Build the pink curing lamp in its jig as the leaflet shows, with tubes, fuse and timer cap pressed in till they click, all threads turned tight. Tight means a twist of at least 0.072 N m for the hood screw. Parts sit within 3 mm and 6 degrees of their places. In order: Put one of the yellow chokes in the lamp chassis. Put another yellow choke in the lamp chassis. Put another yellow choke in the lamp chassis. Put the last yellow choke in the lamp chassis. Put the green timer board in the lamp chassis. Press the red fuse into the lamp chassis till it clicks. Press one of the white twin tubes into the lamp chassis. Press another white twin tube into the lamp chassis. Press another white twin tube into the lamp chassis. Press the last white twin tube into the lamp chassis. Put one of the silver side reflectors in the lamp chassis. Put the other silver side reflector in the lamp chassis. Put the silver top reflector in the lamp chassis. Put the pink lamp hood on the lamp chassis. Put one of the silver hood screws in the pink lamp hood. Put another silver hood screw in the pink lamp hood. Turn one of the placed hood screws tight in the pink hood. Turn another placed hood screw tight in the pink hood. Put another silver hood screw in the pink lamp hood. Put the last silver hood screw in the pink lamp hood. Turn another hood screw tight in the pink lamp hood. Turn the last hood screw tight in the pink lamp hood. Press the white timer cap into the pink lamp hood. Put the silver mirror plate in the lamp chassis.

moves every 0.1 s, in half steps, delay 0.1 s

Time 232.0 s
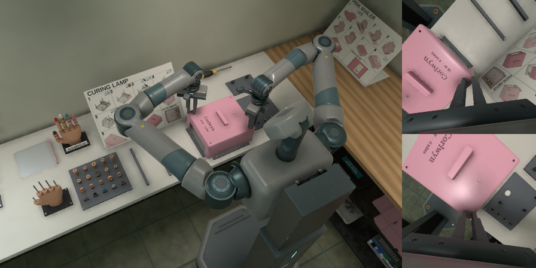C555 R575836501500600499553501585016e643762552 L504836518500600500401500512016e447773456

L501498499500454500500
L501498499500408500500
L501498499500374500500
L500498497500364500500
L500498497500362500500
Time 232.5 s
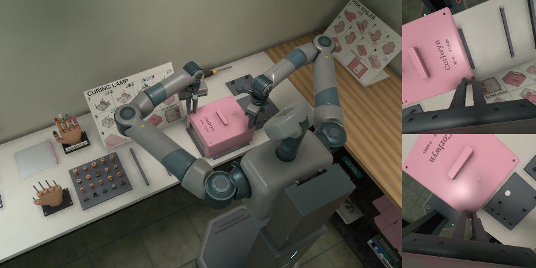C555 R575836501500600499553501585016e643762552 L504836518500600500412500452016e447773456

L500498497500362500500e501494501
L501500499501362499500
L501498499501370499500
L500500497500408500500
L500498497500452500500
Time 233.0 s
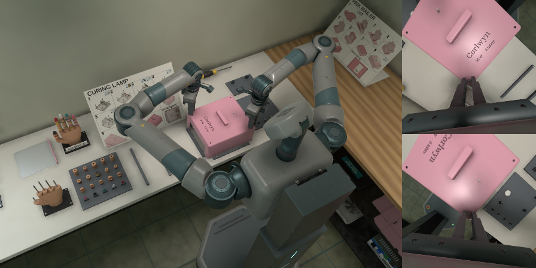C555 R575836501500600499553501585016e643762552 L504836518500600500489500401016e447772455

hold
L501498499500498500484
hold
hold
hold
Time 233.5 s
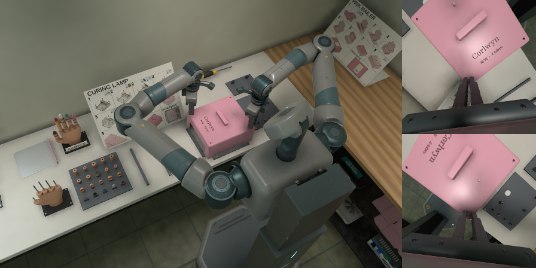C555 R575836501500600499553501585016e643762552 L504836518500600500496500400008e447772455

hold
hold
L501498499500532500500e503496503
L501498499500566500500
L501498499501592501500
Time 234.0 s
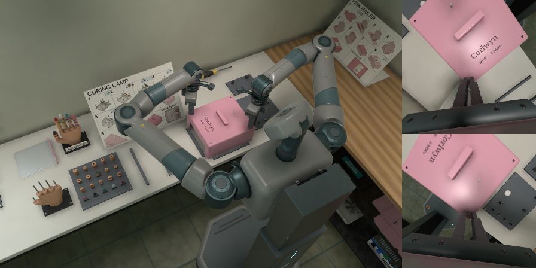C555 R575836501500600499553501585016e643762552 L504836518500600500474500404008e447771455

L500498497501596501500
L500498497500578500500
L500498497500556500500
L501498499500540500500
L501498499500534500500
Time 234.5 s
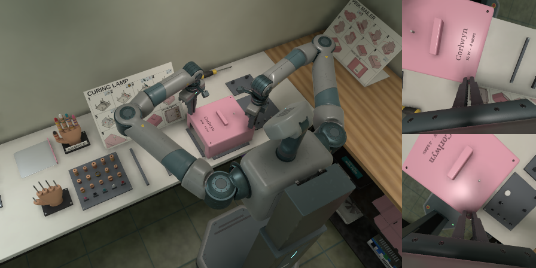C555 R575836501500600499553501585016e643762552 L504836518500600500433500426008e447772455

L501498499500534500500
L501498499500534500500
L501498499500534500500
L501498499500490500500
hold
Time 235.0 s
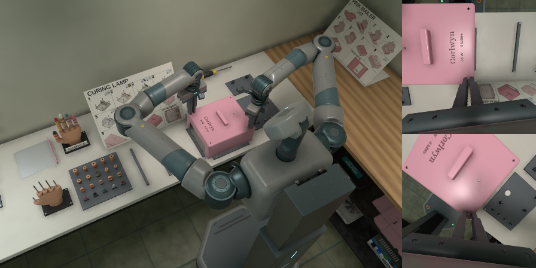C555 R575836501500600499553501585016e643762552 L504836518500600500419500441008e447773456

hold
hold
hold
L501498499500500500510
L501498499500500500508
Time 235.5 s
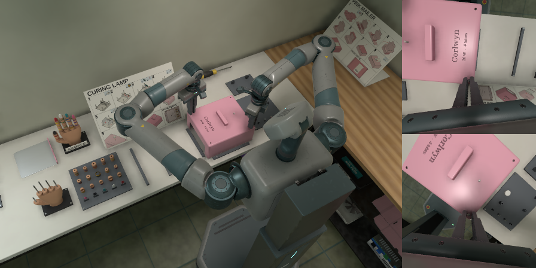C555 R575836501500600499553501585016e643762552 L504836518500600500425500434009e447773456

hold
L500498497
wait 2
R500480497 L500482497
R503462500 L503466497
R510452507500504500500 L510454498500496500500
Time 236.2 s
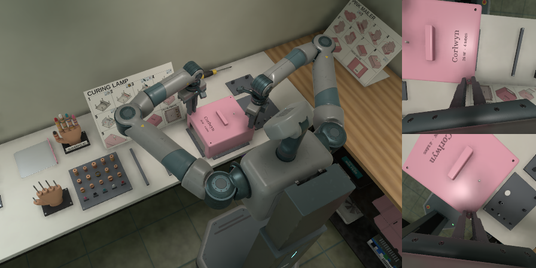C555 R575832501500600499553501585016e643761551 L505833518500600500425500433016e447771456

R523456516500510500500 L521458501500490500500
R548466533500518500500 L545468504500480500500
R571476552500528500540 L570482507500468500519
R598482571500538500540e650510467 L598488509500454500500
R615486582500544500529e669518452 L616490510500444500500
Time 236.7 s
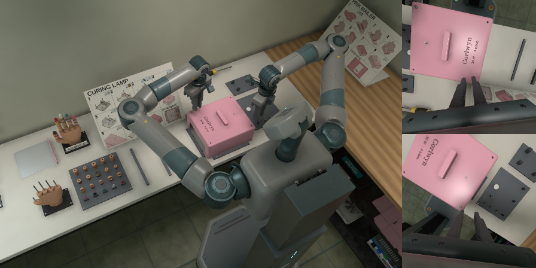C555 R588826511499600499567502574060e662759548 L517828519500600500441500419035e453767462

R626486584501548499500e676522439 L618492508500444500500
R631486583501548499500 L609494508500446500500
R631486580501548499500 L609496508501446499500
R632486578501550499500 L618500511501442499500e586484560
R635486575503550497500 L631506512501438499500
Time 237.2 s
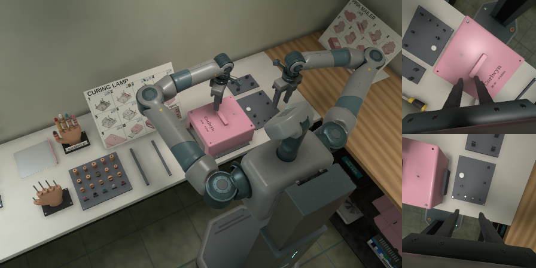C555 R613824528499600498588502548060e698766532 L540827521500600500476500403035e469764475

R637486572503550497500 L638510513501434499500
R639486571503550497500 L639518512501432499500
R640486567501550499500 L639526512501432499500
R641486562501550499500 L632542510500434500500
R641486560503548497500 L625560509501438499500
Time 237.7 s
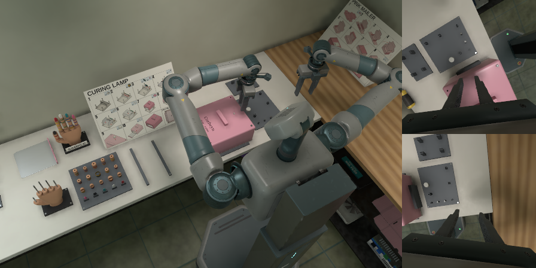C555 R647821544498600499600502509060e721774512 L573833525500600499530500404035e493763488

R631488553503544497500 L614578510501444499500
R616492545501540496500 L604588509501450499500
R589496533501530496500 L589588506501456499500
R563498523500522497500 L577578505503462500500
R533498511 L557558503503472500500
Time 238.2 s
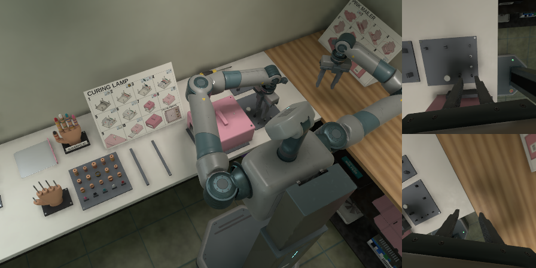C555 R667821552499600499599501485060e729778500 L592850527500600499559500419035e514773495

L538540503501480499500
R501496499 L520520499501490499500
L507508498
hold
hold
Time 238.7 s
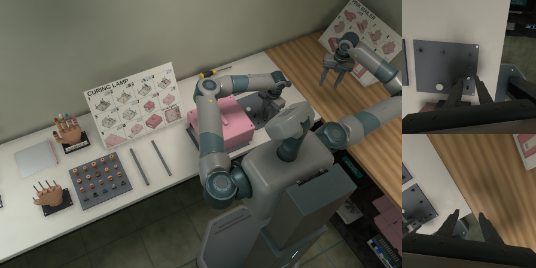C555 R669821553500600499599500483060e729778499 L598856528500600500566500425035e519776496

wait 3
R497496497
hold
hold
R498498496
hold
hold
Re503490497 L500506500500500500486
L497514503
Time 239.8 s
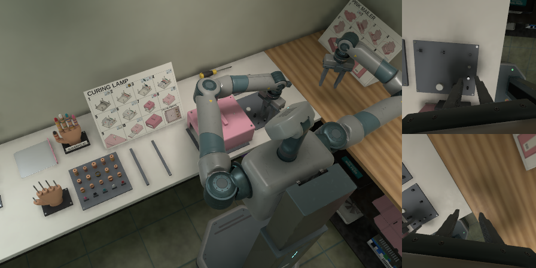C555 R669820553500600499599500483060e729778499 L597856528500600500566500424030e519776496

L499520501
L497520500
hold
L499504499
hold
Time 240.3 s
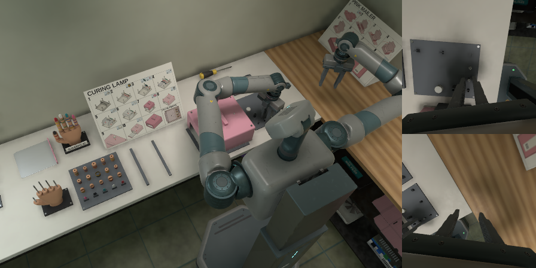C555 R669821553500600499599500483060e729777499 L597859528500600500566500424021e520778496

L500498497500500500479
hold
hold
hold
hold
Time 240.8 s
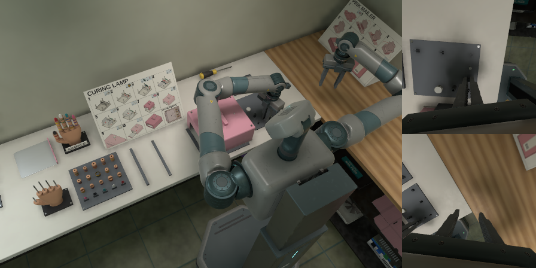C555 R669821553500600499599500483060e729777499 L597859528500600500566500424008e520778496

hold
L498482496
L496466496501498499500
L487448488501490499500
L474440478500480500500
L458428463500466500500
L441416451499454501500
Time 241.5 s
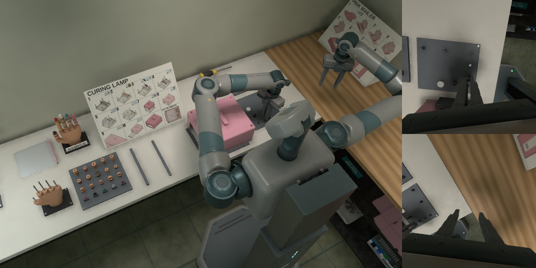C555 R669821553500600499599500483060e729777499 L595851526500600501571500429008e514772495

L431404442497444500500
L423402437497440500500
L414414428497432500500
L404434422499426501500
L396460415499418501500
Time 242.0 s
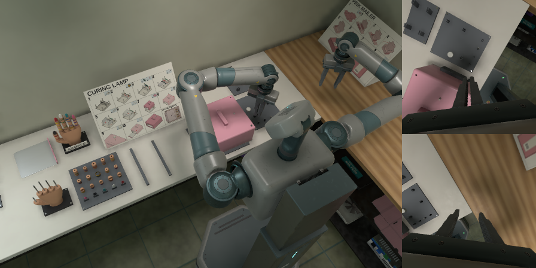C555 R669821553500600499599500483060e729777499 L577831512500600501596500472008e495757488

L390480409497412500500
L386494408497410500500
L385500407497408500500
L385502407497410500500
L386500405499410501500
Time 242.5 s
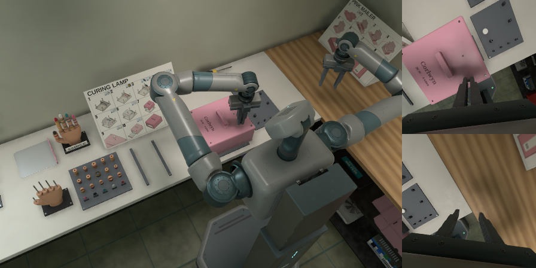C555 R669820553500600499599500483060e729777499 L555829495501600501595499530008e470751474

L390500409497412500500e400478408
L398500413499418501500
L412502427497430500500
L431504442497444500500
L455510464499464501500
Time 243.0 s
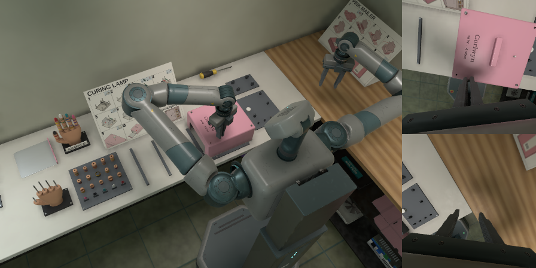C555 R669820553500600499599500483060e729777499 L532829477501600500558499581008e451748454

L475516480499480501500
L490514490
hold
hold
R498496496
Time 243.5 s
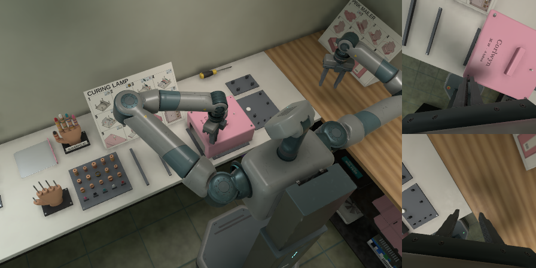C555 R669821553500600499599500483060e729777499 L529832474500600500551500586008e449749452

hold
hold
L496502499
L493504502
L490506502
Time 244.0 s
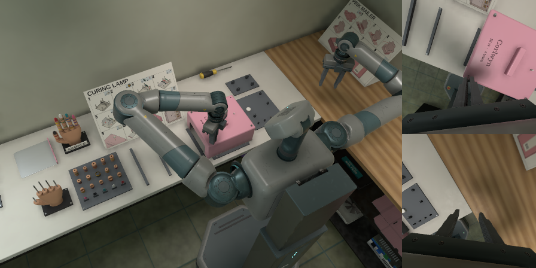C555 R669820553500600499599500483060e729777499 L529832474500600500551500586008e448750452

L490506502
L492506500
L493508502
L496508499501498499500
L499510499
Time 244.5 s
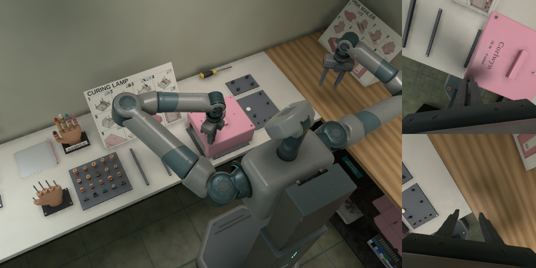C555 R669820553500600499599500483060e729777499 L527834475500600500551500586008e447752451

L500510497
L500510497
hold
L500498497500500500500
L499498499500500500500
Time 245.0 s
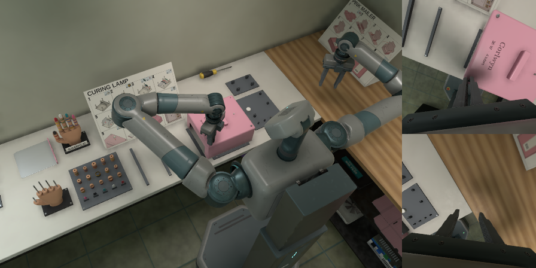C555 R669820553500600499599500483060e729777499 L527835475500600500550500586007e447753451

hold
hold
hold
hold
hold
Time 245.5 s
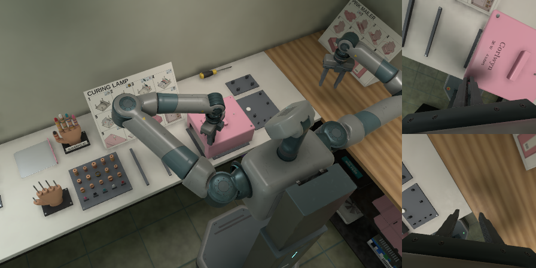C555 R669820553500600499599500483060e729777499 L527835475500600499550500586007e447753451

R487504493500488500475
R473512488500474500500
R450526481500454500500
R431536474500438500500
R414544469500422500500
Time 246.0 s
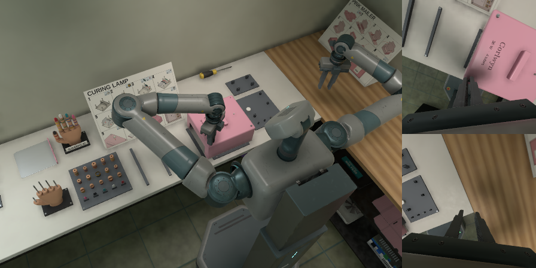C555 R660825550500600499599500512035e728777501 L527835475500600499550500586007e447753451

R404548466501412501500
R401552463501406501500
R399554461499404501500
R397554462499404501500
R395554463499404501500e440494570
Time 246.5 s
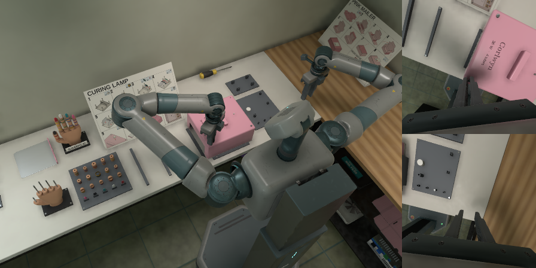C555 R638837543501600499568500573035e719776514 L527835475501600499550500586007e447753451

R395554463500406503500
R398554463501406501500
R398554463501406501500
R399554461499406501500
R407548465499414501500
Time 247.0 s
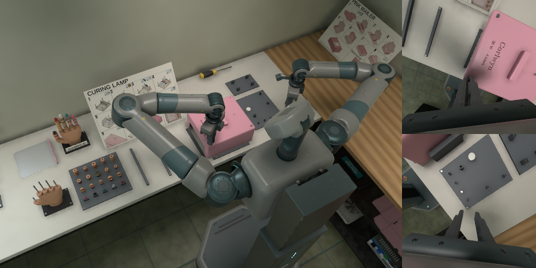C555 R616850535501600500503500600035e703777530 L527835475501600499550500586007e447753451

R420542469499424501500e422512558
R440530477500442503500
R457520485500460503500
R476510491501478501500
hold
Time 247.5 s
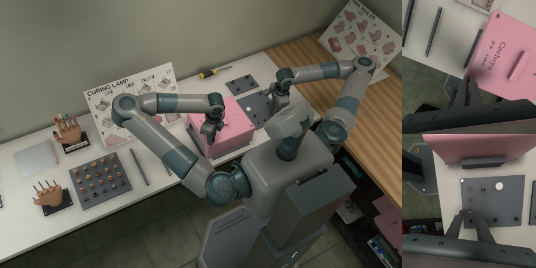C555 R606855532500600500469500595035e690779539 L527835475501600499550500586007e447753451

R498500496500498500500
R500498497
hold
R499500499500500500486
R501506501
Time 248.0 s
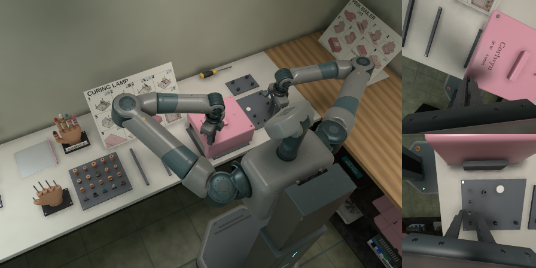C555 R605856532500600500468500595021e689779539 L527835475500600499550500586007e447753451

R503514503
R503518503
R501518501
R500512500
hold
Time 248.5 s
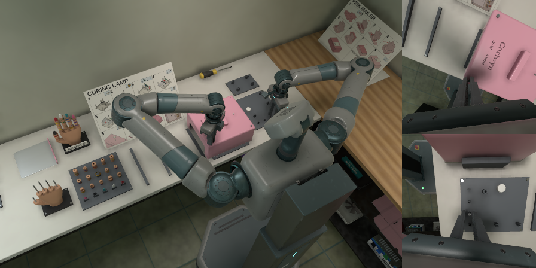C555 R606859532500600500468500595021e690781539 L527835475500600499550500586007e447753451

hold
hold
R499498499500502500479
hold
hold
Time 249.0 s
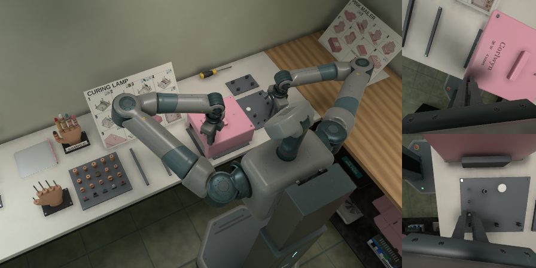C555 R606859532500600500469500595008e690781539 L527835475500600499550500586007e447753451

hold
hold
hold
hold
hold
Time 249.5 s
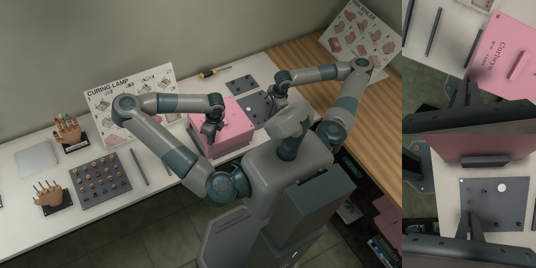C555 R606859532500600500469500595007e690781539 L527835475500600499550500586007e447753451

R500480497500498500500
R496464499500496500500
R486456501501484501500
R469460504500468500500
R449460508500444500500
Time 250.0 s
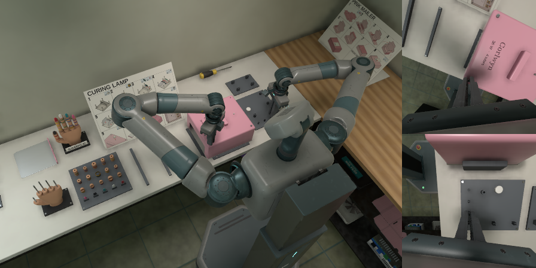C555 R604854533500600500461500592007e688779540 L527835475500600499550500586007e447753451

R431456513500426500500e426474535
R420450516500412500500e417466537
R411446516501406501500
R410446518501402501500
R409444516501400501500
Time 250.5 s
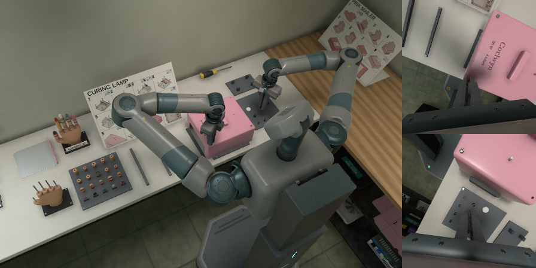C555 R585842537500600499410500544007e671772547 L527835475500600499550500586007e447753451

R409444516501398501500
R409446516500398500500e405470521
R407448518501398501500
R409452516501400501500
R410460518501400501500
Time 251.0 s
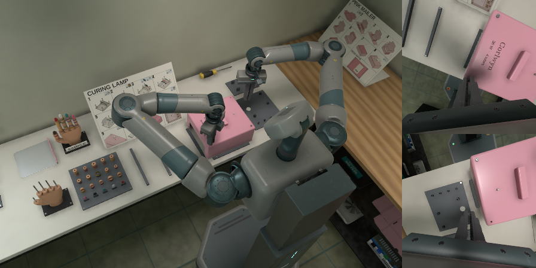C555 R567832541500600499403500478007e652767551 L527835475500600500550500586007e447753451

R413470518501404501500
R424484514501414501500
R437496510501430501500
R459508506501452501500
R476516502501472501500
